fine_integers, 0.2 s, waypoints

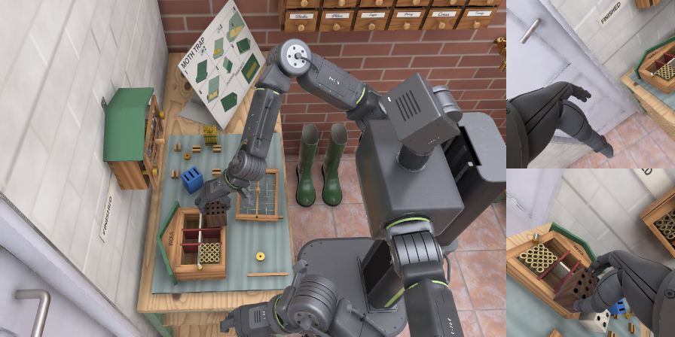R 536 -3 965, -1 0 -100, 100 5 -1, 51, tips 13 7 105, 20 70 106, 5 71 105, -8 34 48, -18 34 44. L 447 353 1139, 0 0 -100, -100 0 0, 81, tips 13 11 103, 20 -89 104, 6 -90 105, -8 -34 56, -18 -33 50. Base. Camera 457 539 1953, -3 -56 -83, -100 4 1
53567,-316,96455,-21600,-22721,39,5090,1277,695,10453,2002,7039,10560,489,7050,10549,-808,3429,4772,-1801,3393,4357,44715,35262,113859,22203,-22191,-9,8060,1270,1062,10321,1967,-8898,10428,553,-8952,10524,-845,-3385,5552,-1794,-3252,5021,0,0,0

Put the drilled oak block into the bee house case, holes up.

55393,-712,95808,-22270,-22133,-17,3610,1387,2705,10241,1881,5998,10520,460,6109,10402,-818,3398,4826,-1772,3397,4357,44723,35230,113863,22200,-22192,-21,8060,1261,1034,10330,1974,-8904,10425,559,-8953,10525,-824,-3384,5633,-1734,-3258,5058,-2,-5,2
